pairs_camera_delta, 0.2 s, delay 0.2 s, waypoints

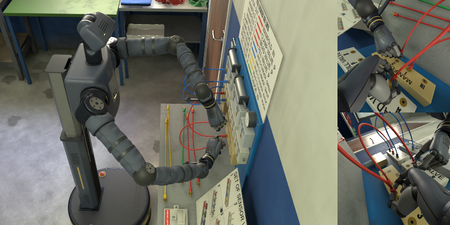R 258 164 1684, 65 3 76, 0 -100 4, 3, tips 18 34 106, 18 58 108, 7 45 62, -10 43 55, -22 42 50. L 260 47 1646, 64 21 74, 3 -97 25, 2, tips 19 -34 106, 19 -58 108, 6 -45 62, -10 -44 56, -22 -42 50. Base. Camera 2197, 1 -73 -68

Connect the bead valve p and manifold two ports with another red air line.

R: position x=+9 y=-1 z=-1 rotation rx=+1.0 ry=+0.0 rz=-0.6 grip=-3 thumb thumb_x=+0 thumb_y=+8 thumb_z=-4 index index_x=+2 index_y=-10 index_z=-6 middle middle_x=+0 middle_y=+0 middle_z=+0 ring ring_x=+0 ring_y=-1 ring_z=+0 little little_x=+0 little_y=+0 little_z=+0 | L: position x=+9 y=+2 z=+3 rotation rx=-0.2 ry=-5.0 rz=+1.2 grip=-2 thumb thumb_x=+1 thumb_y=-8 thumb_z=-4 index index_x=+2 index_y=+8 index_z=-5 middle middle_x=+0 middle_y=+1 middle_z=+0 ring ring_x=+0 ring_y=+0 ring_z=-1 little little_x=+1 little_y=+0 little_z=+0 | base forward=+0 left=+0 turn_left=+0.0
